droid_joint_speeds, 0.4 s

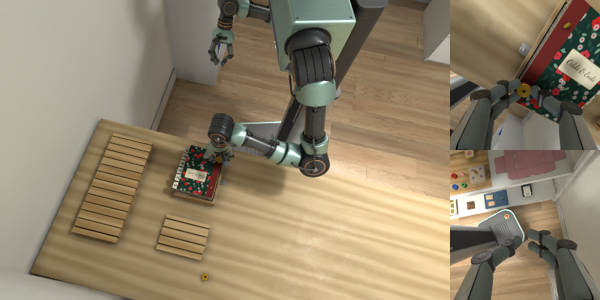R joints -30 0 138 23 -100 31, 276 -149 83, 12 38 -92, 91 -42 -6, 8, tips 0 -13 146, 12 12 146, -12 12 147. L joints -17 25 131 26 -110 -152, 310 297 84, 0 0 -100, 98 19 0, 14, tips 0 17 145, 12 -15 146, -12 -14 147. Torso joints 772. Base. Camera 380 802 1245, -8 -42 -90, -100 7 5

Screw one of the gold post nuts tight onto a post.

[0.00, 0.00, 0.00, 0.00, 0.00, 0.00, 0.94, 0.000, 0.000, 0.000, 0.000, 0.000, 0.000, 0.000, 0.000, 0.000, 0.01, -0.01, -0.01, 0.00, -0.01, -0.31, 0.84, 0.000, 0.032, 0.009, 0.000, -0.026, 0.007, 0.000, -0.028, 0.008, 0.000, 0.000, 0.000, 0.000]
